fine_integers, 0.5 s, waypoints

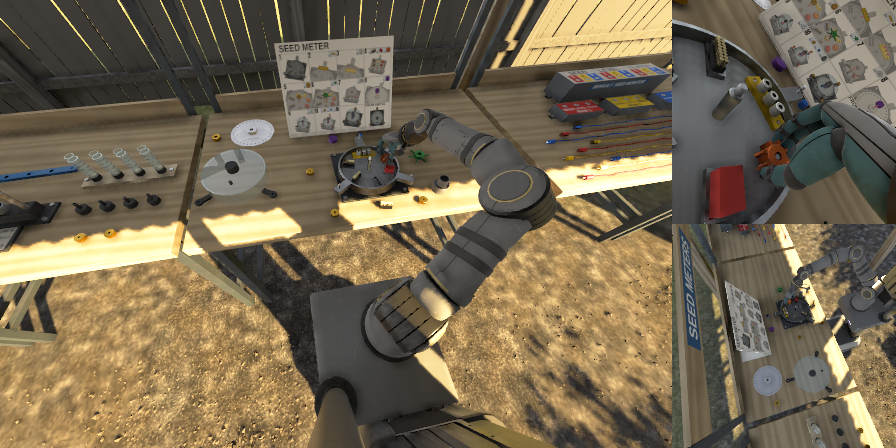R 583 -131 46, 4 1 -100, 92 39 4, 27, tips 13 19 105, 20 58 106, 6 59 105. Base. Head -10 58. Camera 7 146 586, 52 -9 -85, -17 -98 0
58308,-13070,4567,17163,26013,453,2656,1258,1910,10467,2039,5801,10557,565,5851,10545,0,0,0,-1745,10140

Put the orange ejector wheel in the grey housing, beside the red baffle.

58309,-13078,4504,17163,26014,452,4142,1249,1092,10456,2035,6502,10552,566,6540,10542,11,11,0,-1740,10135
